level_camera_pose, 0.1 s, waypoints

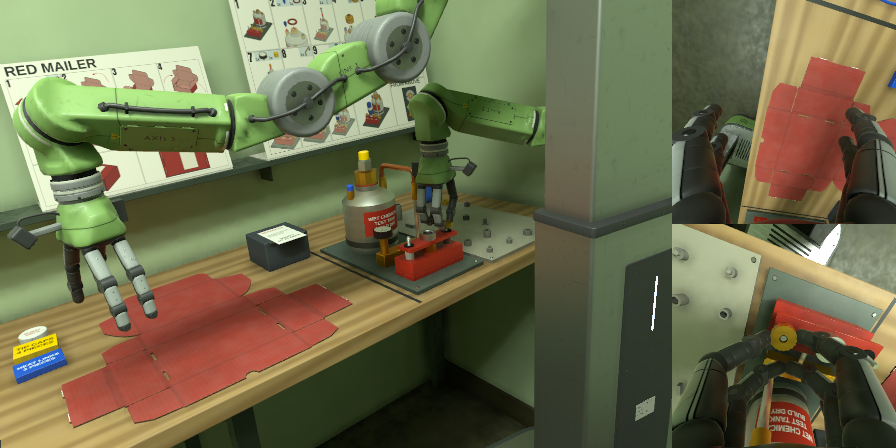R 185 368 1053, 0 100 0, -58 0 -82, 21, tips 18 -19 146, 18 19 146, -18 6 142, -18 -6 142. L -345 279 619, 0 100 0, -74 0 68, 126, tips 18 74 147, 18 -74 147, -18 -74 147, -18 74 147. Base. Camera 458, -4 31 95, 99 12 0
R546592513500600500442500418021t500500500i500500500m500500500r500500500 L414570405500600500426500568126t500500500i500500500m500500500r500500500 B500500500

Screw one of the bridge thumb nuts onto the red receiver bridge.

R546592513500600500444500417007t500514495i500480493m500494497r500505497 L414570405501600500427500568126 B501500500
